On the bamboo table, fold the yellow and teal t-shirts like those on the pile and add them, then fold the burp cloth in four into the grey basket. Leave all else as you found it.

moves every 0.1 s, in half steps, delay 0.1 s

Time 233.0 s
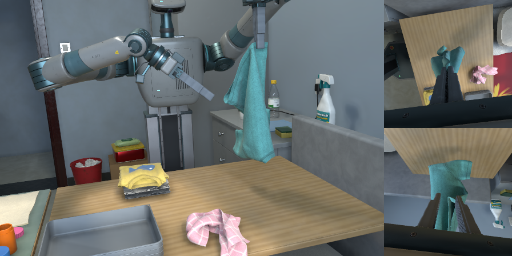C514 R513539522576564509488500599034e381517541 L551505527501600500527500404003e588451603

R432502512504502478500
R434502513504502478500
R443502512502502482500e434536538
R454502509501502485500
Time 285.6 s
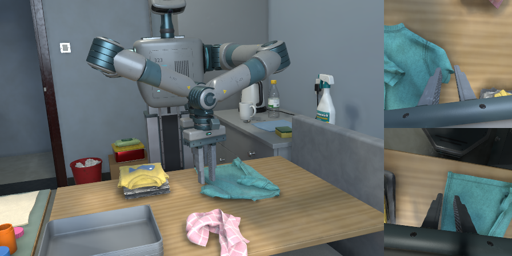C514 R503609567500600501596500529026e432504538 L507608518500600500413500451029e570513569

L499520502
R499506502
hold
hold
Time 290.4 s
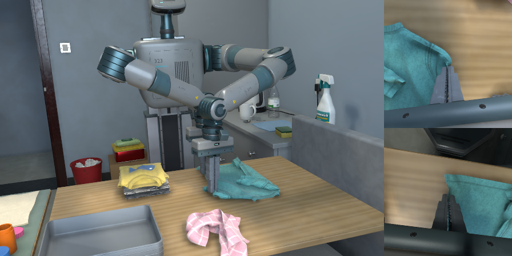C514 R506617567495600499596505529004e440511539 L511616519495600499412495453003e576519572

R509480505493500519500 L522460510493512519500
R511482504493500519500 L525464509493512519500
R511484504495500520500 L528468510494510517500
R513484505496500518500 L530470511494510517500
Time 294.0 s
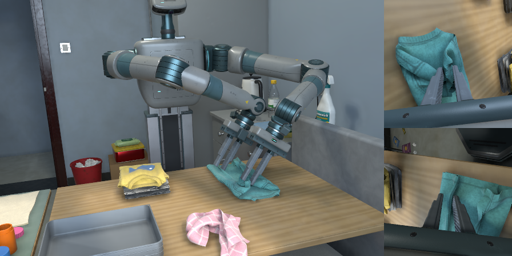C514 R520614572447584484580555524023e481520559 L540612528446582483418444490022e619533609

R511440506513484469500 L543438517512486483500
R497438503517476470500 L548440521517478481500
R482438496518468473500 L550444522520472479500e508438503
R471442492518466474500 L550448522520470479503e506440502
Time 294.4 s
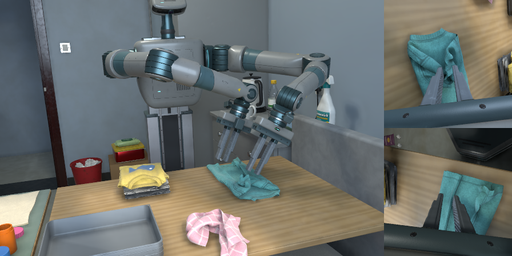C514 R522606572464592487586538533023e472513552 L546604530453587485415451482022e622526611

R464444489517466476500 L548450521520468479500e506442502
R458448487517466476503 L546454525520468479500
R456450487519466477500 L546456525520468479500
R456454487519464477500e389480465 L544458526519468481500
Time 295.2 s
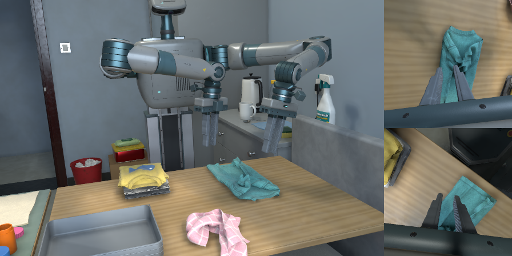C514 R511590568491600497572509569026e440504539 L561590538476597492421475444025e623510614

R461466484503460497500e448488492 L534468529510456491500
R460464482503460497500e445486493 L532468530510456491500
R459466479503458497500 L530470530510456491500
R459470479503458499500 L531472532510456491500
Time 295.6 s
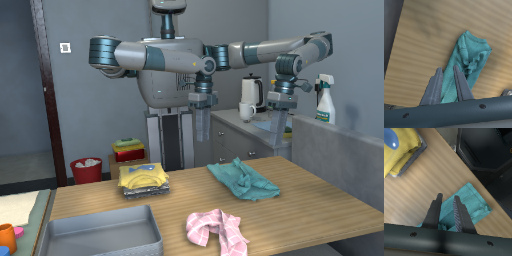C514 R505584565494600497555506584026e431502538 L567585542482598492436482425025e625506618

R459470477503458499500 L529472532507456492500
R459470477503460499500 L530474534507454492500
R458472475503460497500 L528476535509454493500
R458472475503460497500 L525476537510456491500
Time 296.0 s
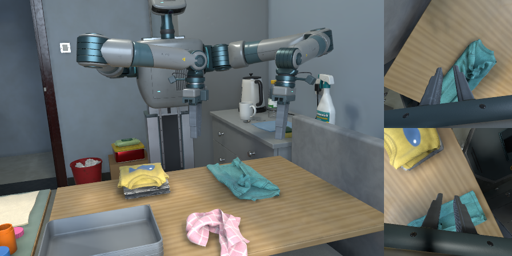C514 R499580561496600498534504594026e422500537 L572581547489599493456488411025e627503622

R457476472503458497500 L523478536510456491500
R457478472501458498500 L523480538510456491500
R456480469501458498500 L521482537510456491500e501482509
R457482472501460498500 L518484538510456491500e501480509
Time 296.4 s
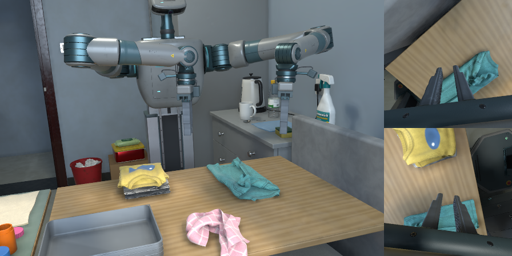C514 R493576557498600499512502599026e412499537 L576578552495600495478494403025e629501625

R463484474503466499500 L514486533507462492500
R469488480503474499500 L512490527506470494500
R479492486501484498500 L507492517
L503496510503490499500
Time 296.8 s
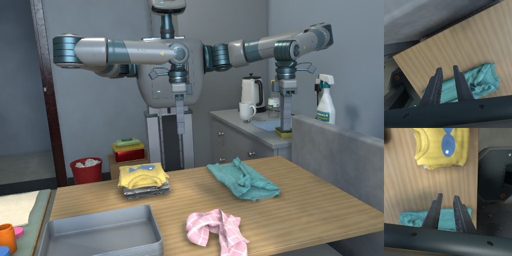C514 R487574552499600499492501600026e404499538 L579576558499600499500499400025e629498627

R494498498500496500500
hold
hold
hold
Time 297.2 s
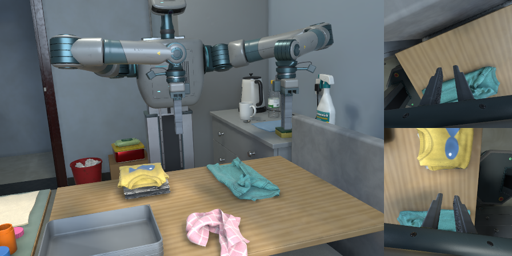C514 R486573551500600500488500599026e402499538 L580576559500600500504500400025e629498627

R504502514501500498500 L485500518500498500500
R510506525501498496500 L471504534499496502503
R521514542500494494500 L451510559498494506500
R530522553501492492503 L437516575499490508500
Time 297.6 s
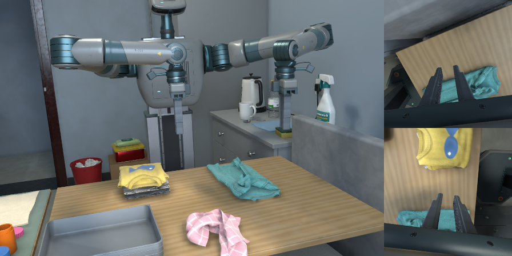C514 R486574553500600500488500599026e403500538 L578576560500600500505500400028e629498628

R537532562501492490500 L427524587499488510500
R541540565502490488500e534532493 L422532589499486510500e509514518
R542548566503490486500 L419542586499486510500
R544554567503490486500 L418550583500484513500
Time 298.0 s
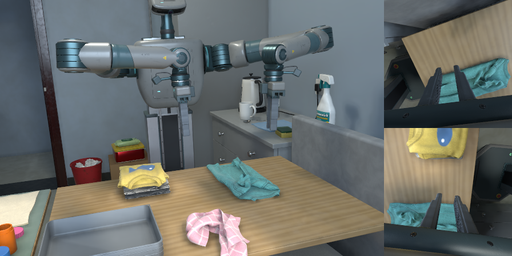C514 R491577560504600500484500599029e407503537 L570579571496600499510499401028e632501632

R549564564503488486500 L418558575500484513500
R554572564503488484500 L418566569499482515503
R555582560503488484500 L421574555499482515500
R557588556503488484500 L422580540497484514500
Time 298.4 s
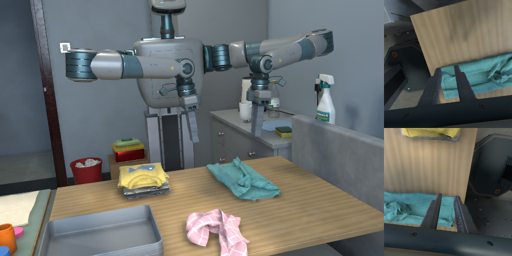C514 R500588571512599503477500597029e414512536 L555589585489599497520499402031e632505632

R555594549 L429588526
R552598540 L437592516500494506500e475556438
R544588531 L451584508
R532570522 L465568503
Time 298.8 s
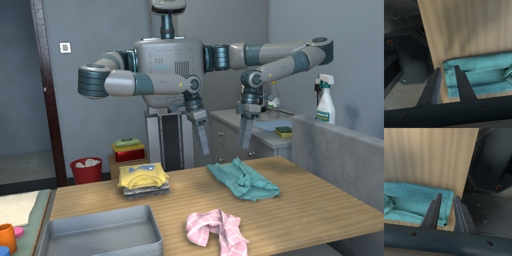C514 R509603579518598505472500596029e423525536 L544603590484599495527500404031e630514625

R518544515 L478542503
hold
hold
R499500502
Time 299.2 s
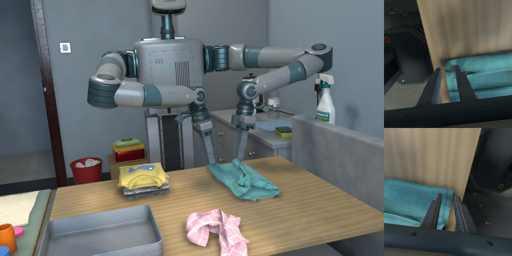C514 R513612582518598505472500596029e428532538 L540612590483599496528500404031e627519619

hold
hold
hold
R499514497492500497500e504502501 L502518494489500496500
R500530494485500495500 L503534486481500493500
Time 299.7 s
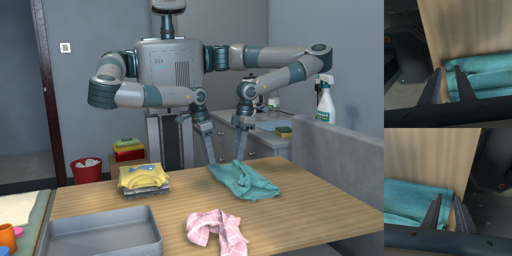C514 R513613582518598505472500596029e428533538 L540612590483598496528500404031e627520620

R500530494485500495500 L502534488483500494500
L500520494
R498506499494500498500
L497500501498500499497
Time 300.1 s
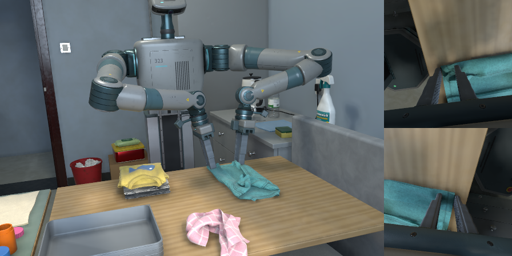C514 R514617581521598498472508596029e429534538 L541617588486598488528492404031e627524619

L497498501498500499500
hold
hold
hold
L497500501
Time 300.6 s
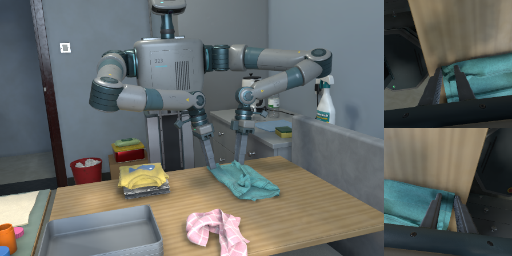C514 R513617581521598497472509596029e429535538 L540617588486598487528491404028e627524619

R497500501 L497502501500500500503
R497502501 L497504501
L498504499500500500497
L498504499
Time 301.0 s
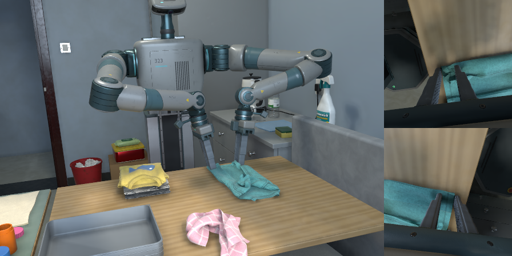C514 R513617581521598497472509596029e429535538 L540618588486598487528491404029e627524619

R499500502 L497504501
R499502502 L496506501
hold
hold
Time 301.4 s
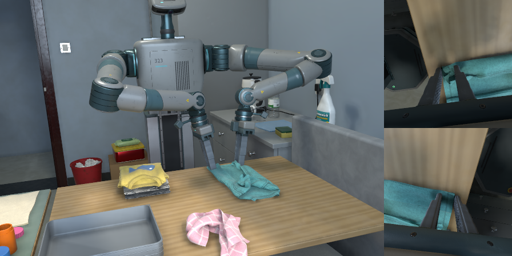C514 R513617581521598497472509596029e429535538 L540618588486598487528491404028e627525619

L497504501500500500503
R500502500500500500495 L497502501500500500496
R501502498 L498502499
R501502496500500500495 L499502497498500499492
R499500496 L499502496
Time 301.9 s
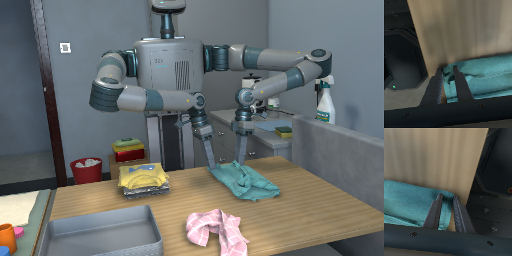C514 R514618581521598497472509596024e429535538 L540618588486598487528492404024e626525619

R500500494500500500495 L498502493500500500496
R500502494
R500502494500500500495 L498502493499500502495
L500502494
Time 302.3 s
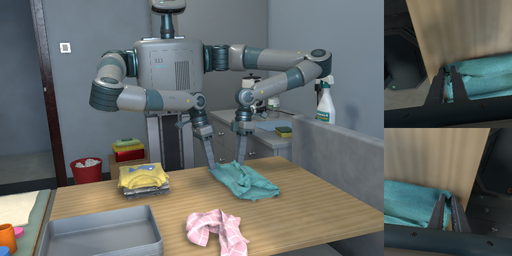C514 R514618580521598498472508596014e429535538 L541618587486598487527492404014e626525619

R499502496500500500497 L499502496498500499497
R499502496 L501502496
R499502496 L499504496
R500502494 L500504494
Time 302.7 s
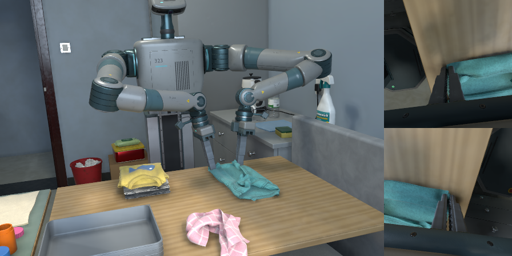C514 R514618579521598498472508596005e429535538 L541618586486598487527491404005e626525619

hold
R499502496500500500490 L501502496500500500490
hold
hold
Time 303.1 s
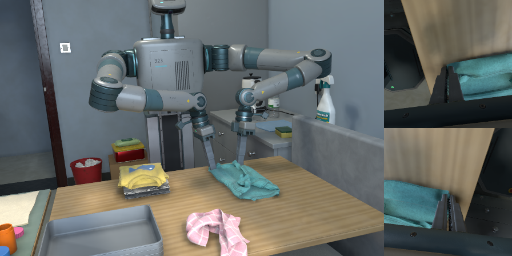C514 R514618579521598498472508596005e429535538 L541618586486598486527491404004e626524619

hold
R496490499 L500492500
R497478497 L501478498502498501500
R500458494502502501500 L500458494504498501500
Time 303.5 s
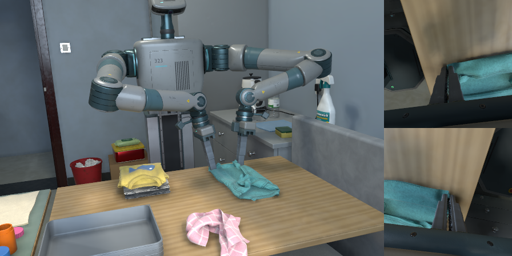C514 R514617578521598498472508596005e429535538 L541618585486598487527491404004e627524619

R501444490504502501500 L501442490506498502500
R503434484 L501434485506500500500
R503432480506500502500 L503432480506500500500
R505434474508500503500 L505434474508500501500
